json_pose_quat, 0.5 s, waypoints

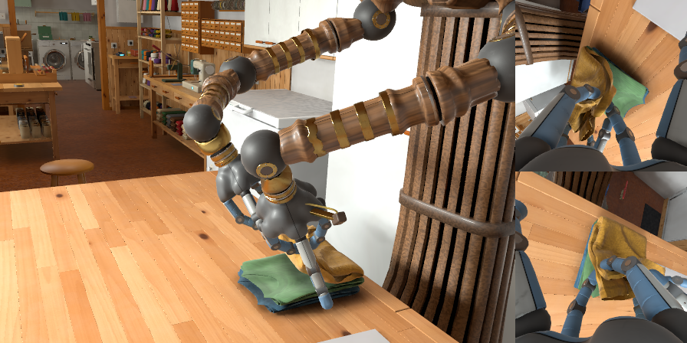R 613 8 986, -50 28 -82, 53 85 -2, 195, tips 0 -142 158, 12 -1 176, 0 120 173, -11 1 174. L 641 170 995, -54 -23 -81, 27 86 -43, 195, tips 0 151 152, 14 -1 178, 0 -121 173, -8 1 174. Base. Camera 1269 926 1440, -53 -80 -28, -84 55 3
{"right": {"position": [0.613, 0.008, 0.986], "rotation": [0.291, -0.265, -0.917, -0.071], "gripper": 0.195, "thumb": [0.000, -0.142, 0.158], "index": [0.012, -0.001, 0.176], "middle": [0.000, 0.120, 0.173], "ring": [-0.011, 0.001, 0.174]}, "left": {"position": [0.641, 0.170, 0.995], "rotation": [0.255, -0.193, -0.931, 0.176], "gripper": 0.195, "thumb": [0.000, 0.151, 0.152], "index": [0.014, -0.001, 0.178], "middle": [0.000, -0.121, 0.173], "ring": [-0.008, 0.001, 0.174]}, "base": [0.000, 0.000, 0.000]}

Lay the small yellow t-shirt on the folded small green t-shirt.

{"right": {"position": [0.625, 0.006, 0.963], "rotation": [0.325, -0.265, -0.905, -0.067], "index": [-0.001, 0.000, 0.168], "ring": [0.000, 0.000, 0.168]}, "left": {"position": [0.660, 0.168, 0.966], "rotation": [0.294, -0.163, -0.925, 0.175], "index": [0.001, 0.000, 0.170], "ring": [0.003, 0.000, 0.167]}}
